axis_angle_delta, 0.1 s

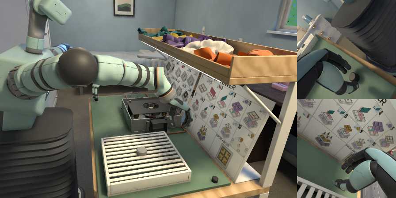R 610 -340 146, 0 0 -100, 97 -26 0, 25, tips 13 21 104, 18 58 105, 3 59 105. L 333 271 40, 0 0 -100, 26 97 0, 30, tips 13 -18 104, 18 -61 106, 3 -61 105. Base. Camera 296 -978 521, 27 89 -37, 96 -27 4

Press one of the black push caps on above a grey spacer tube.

right position: 0.0 0.0 0.0; rotation: 0.98 -0.19 -0.08 0.1; gripper: 2.5; thumb: 0.0 0.1 0.0; index: 0.0 0.0 0.0; middle: 0.0 0.0 0.0
left position: 0.0 0.0 -1.3; rotation: 0.56 -0.83 -0.05 0.1; gripper: 3.0; thumb: 0.0 0.0 0.0; index: 0.0 0.0 0.0; middle: 0.0 0.0 0.0
base: 0.0 0.0 0.0
